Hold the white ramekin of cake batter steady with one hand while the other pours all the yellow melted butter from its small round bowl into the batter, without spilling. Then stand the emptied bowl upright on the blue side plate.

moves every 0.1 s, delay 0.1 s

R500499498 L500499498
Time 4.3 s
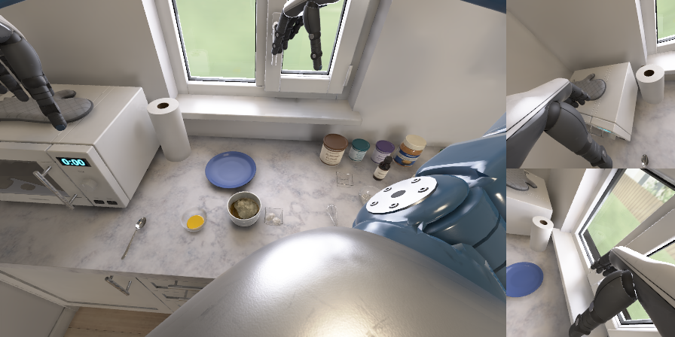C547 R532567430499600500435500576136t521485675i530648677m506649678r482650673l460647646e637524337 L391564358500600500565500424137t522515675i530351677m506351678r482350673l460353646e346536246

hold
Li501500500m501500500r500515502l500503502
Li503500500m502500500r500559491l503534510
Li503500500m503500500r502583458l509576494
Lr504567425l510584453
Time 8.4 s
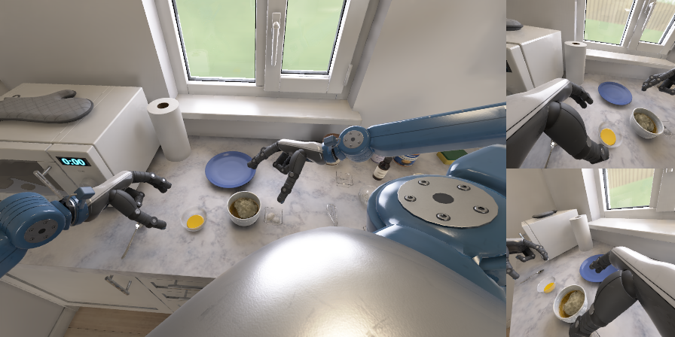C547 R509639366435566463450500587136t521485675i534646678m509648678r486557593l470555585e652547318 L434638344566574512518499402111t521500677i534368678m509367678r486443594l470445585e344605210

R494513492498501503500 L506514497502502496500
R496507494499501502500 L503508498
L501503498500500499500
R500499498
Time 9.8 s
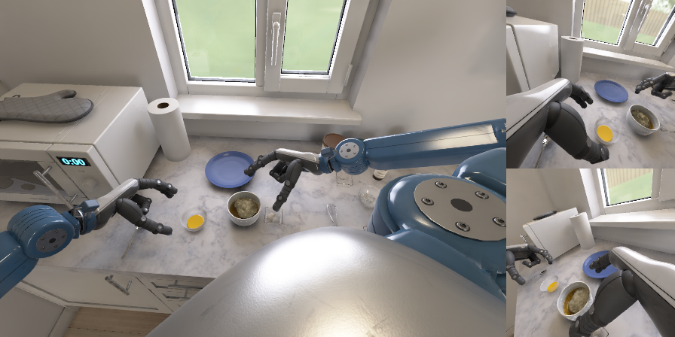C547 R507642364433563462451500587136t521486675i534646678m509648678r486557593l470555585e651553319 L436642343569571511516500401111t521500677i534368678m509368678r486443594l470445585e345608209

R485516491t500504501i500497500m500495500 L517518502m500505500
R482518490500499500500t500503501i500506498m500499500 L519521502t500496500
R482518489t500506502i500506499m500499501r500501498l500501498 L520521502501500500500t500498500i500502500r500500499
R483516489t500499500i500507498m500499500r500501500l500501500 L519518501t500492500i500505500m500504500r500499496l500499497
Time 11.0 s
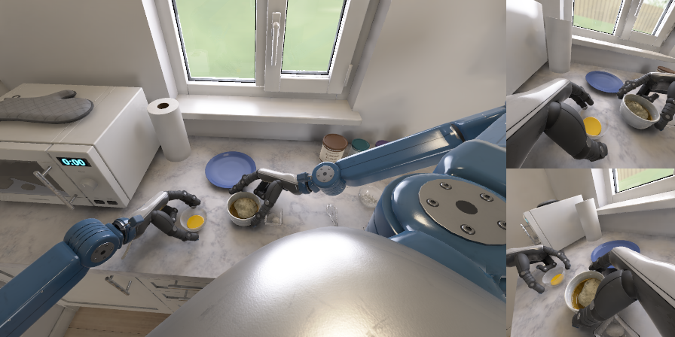C547 R494657356433563461450500587124t521495678i533639680m509640678r486557591l470556582e641559339 L451659345569571512516500401100t521494677i534373678m509373678r486443594l470444585e354621214

Rt500498499i501505498r500500502
Rt500502500i501506497r500500502
Ri501508496
Ri501509494 L500498498
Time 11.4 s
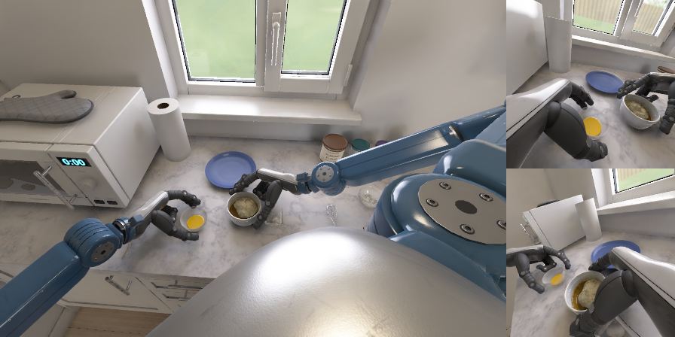C547 R494657356433563461450500587129t522490676i533639680m509642678r486557593l470555584e641559339 L451659346569571512516500401100t521494677i534373678m509373678r486443594l470444585e354621214

Ri500503497
Ri500499501
hold
hold
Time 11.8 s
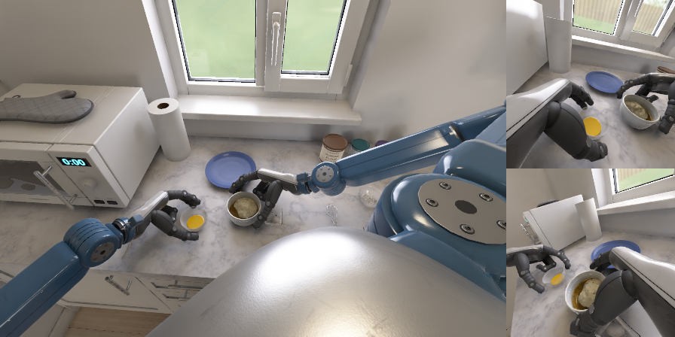C547 R494657356433563461450500587131t522491677i534644677m509642678r486557594l470555584e641559339 L451659345569571512516500401100t521494677i534373678m509373678r486443594l470444585e354621214

Rt500504500i500494500m500497500 Lt500498500i500504500m500503500
Rt500506500m500496500 Lt500496500i500505500m500505500
Ri500495500m500496500 Li500505500m500505500
Rt500505500i500495500m500496500 Lt500496500i500505500m500505500
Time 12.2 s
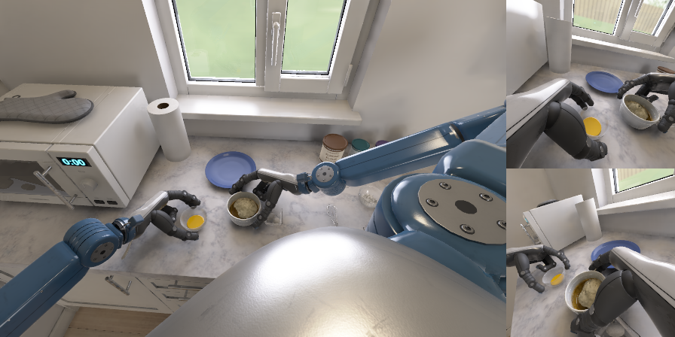C547 R494657356433563461450500587121t522496677i534637678m509639678r486557594l470555584e641559339 L451659345569571512516500401093t521491677i534377678m509377678r486443594l470444585e354621214

Rt500505500i500494500m500495500 Lt500497500i500505500m500505500
Rt500505500i500495500m500495500 Lt500497500i500505500m500505500
Rt500505500i500494500m500495500 Lt500496500i500505500m500505500
Rt500505500i500494500m500495500 Li500505500m500505500
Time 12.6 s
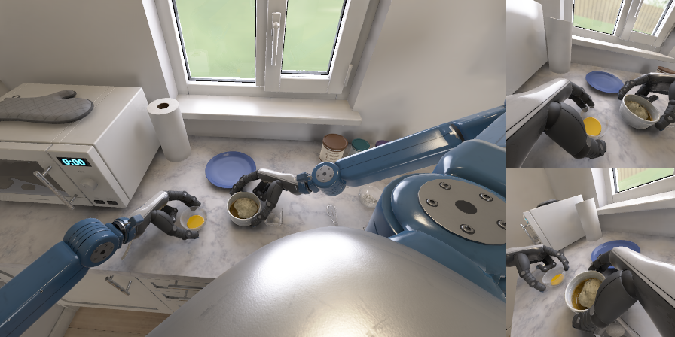C547 R494657356433563461450500587108t522502677i534631678m509633678r486557594l470555584e641559339 L451659345569571512516500401083t521487677i534383678m509383678r486443594l470444585e354621214

Rt500505500i500494500m500495500 Lt500496500i500505500m500505500
Rt500499500i500500501m500495500 Lt500496500i500505500m500505500
Rm500495500 Lt500496500i500501500m500505500
Rm500495500 L500499498t500501500i500499500m500505500
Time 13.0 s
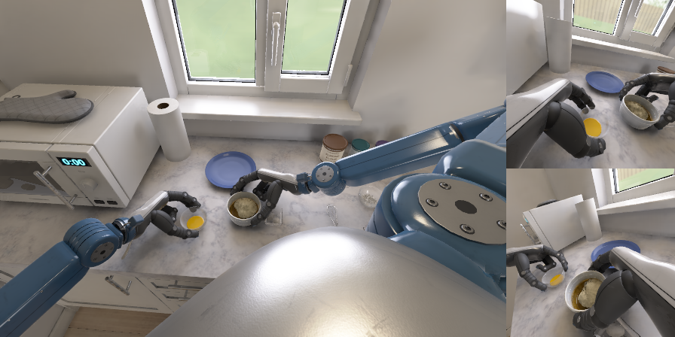C547 R494657356433563461450500587104t522503677i534629678m508627678r486557594l470555584e641559339 L451659345569571512516500401074t521484677i534388678m509389678r486443594l470444585e354621214

Rt500502500i500501499m500500499 Lm500505500
Rt500507501i500499500m500498500r500500499l500500499 Lt500495500i500503500m500501500r500500499l500500499
Rt500512501i500496500m500496500r500500496l501500496 Lt500488499i500505500m500502499r500500496l500500496
Rt500513501i499495501m500493500l501501496 Lt500484498i499507499m500504498l501499496
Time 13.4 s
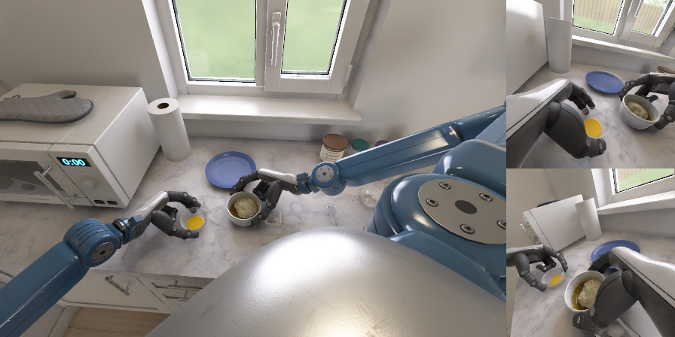C547 R494657356433563461450500587102t522504677i534629678m508626678r486557593l469555584e641559339 L451659345569571512516500401073t522484677i534388678m509392678r486443593l470444584e354621214

Rr500500496l501501496 L500497499t501487499r500500496l501499496
Rt500512500i500495500r500500496l501501496 L500492499t501487499i499508499m500507499r500500496l501499496
Rr500501496 L501484499r500500496
Rr500501496l500501497 L502475500r500499496l501499497
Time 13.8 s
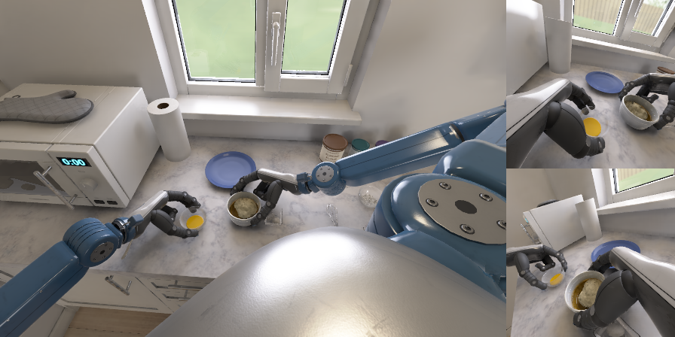C547 R494657356433563461450500587100t521505677i534628678m508625678r486557587l470557578e641559339 L451657345570571512516500401071t521482676i533389678m509392678r486443587l470443578e354620214

Rr500501496l500501497 L507468504500501500500r500499496l500499497
L514462510
Rr499501497l500501497 L523465518500501501500r499499496l500499497e506491537
L532476525501501502500e514495546
